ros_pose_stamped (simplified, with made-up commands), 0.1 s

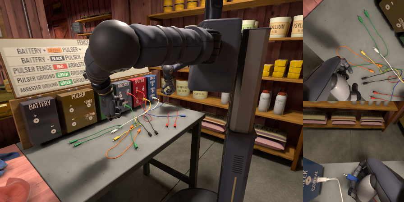R 368 -400 103, 54 0 -84, -64 -64 -42, 1, tips 17 35 105, 19 57 108, 7 45 63, -10 43 56, -22 42 51. L 407 190 193, -27 -83 -48, -28 -41 87, 17, tips 17 -25 107, 17 -69 108, 7 -44 75, -10 -41 66, -21 -39 59. Base. Camera 28 822 471, 33 -89 -31, -94 -34 -2
right_pose: {position: {x: 0.3683, y: -0.3996, z: 0.1033}, orientation: {x: -0.869, y: 0.405, z: -0.255, w: 0.121}}
right_gripper: {position: 0.0011}
right_thumb: {thumb_x: 0.0174, thumb_y: 0.0348, thumb_z: 0.1055}
right_index: {index_x: 0.0185, index_y: 0.0567, index_z: 0.1075}
right_middle: {middle_x: 0.0066, middle_y: 0.0451, middle_z: 0.0630}
right_ring: {ring_x: -0.0105, ring_y: 0.0429, ring_z: 0.0558}
right_little: {little_x: -0.0221, little_y: 0.0419, little_z: 0.0509}
left_pose: {position: {x: 0.4074, y: 0.1902, z: 0.1932}, orientation: {x: 0.838, y: -0.195, z: -0.043, w: 0.507}}
left_gripper: {position: 0.0168}
left_thumb: {thumb_x: 0.0168, thumb_y: -0.0245, thumb_z: 0.1066}
left_index: {index_x: 0.0170, index_y: -0.0691, index_z: 0.1076}
left_middle: {middle_x: 0.0066, middle_y: -0.0437, middle_z: 0.0746}
left_ring: {ring_x: -0.0099, ring_y: -0.0407, ring_z: 0.0657}
left_little: {little_x: -0.0210, little_y: -0.0394, little_z: 0.0591}
base: {forward: 0.0000, left: 0.0000, turn_left: 0.000}

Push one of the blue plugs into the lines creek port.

right_pose: {position: {x: 0.3927, y: -0.4113, z: 0.1057}, orientation: {x: -0.899, y: 0.313, z: -0.255, w: 0.168}}
right_gripper: {position: 0.0000}
right_thumb: {thumb_x: 0.0203, thumb_y: 0.0547, thumb_z: 0.0942}
right_index: {index_x: 0.0236, index_y: 0.0374, index_z: 0.0939}
right_middle: {middle_x: 0.0066, middle_y: 0.0449, middle_z: 0.0631}
right_ring: {ring_x: -0.0102, ring_y: 0.0425, ring_z: 0.0560}
right_little: {little_x: -0.0216, little_y: 0.0418, little_z: 0.0511}
left_gripper: {position: 0.0166}
left_thumb: {thumb_x: 0.0168, thumb_y: -0.0247, thumb_z: 0.1066}
left_index: {index_x: 0.0168, index_y: -0.0690, index_z: 0.1076}
left_middle: {middle_x: 0.0066, middle_y: -0.0437, middle_z: 0.0747}
left_ring: {ring_x: -0.0099, ring_y: -0.0407, ring_z: 0.0658}
left_little: {little_x: -0.0213, little_y: -0.0395, little_z: 0.0586}
